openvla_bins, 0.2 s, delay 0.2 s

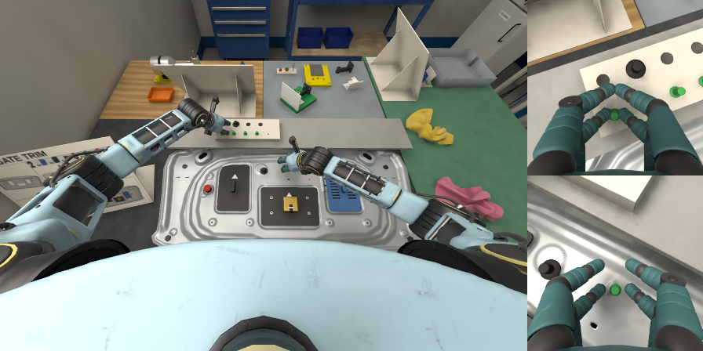R 98 -62 727, -29 -9 95, 86 -45 22, 24, tips 19 -20 131, 19 20 131, -19 21 131, -19 -21 131. L -174 -206 750, 18 -8 98, 94 32 -15, 0, tips 18 6 131, 19 -7 131, -19 -12 131, -19 11 131. Base. Head 0 64. Camera 634, 0 -43 -90

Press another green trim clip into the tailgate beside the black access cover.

123 119 118 128 128 128 56 128 128 128 128 128 128 128 128 128 128 128 128 128 140 108 128 133 139 0 128 128 128 128 128 128 128 128 128 128 128 128 128 128 128 128 128
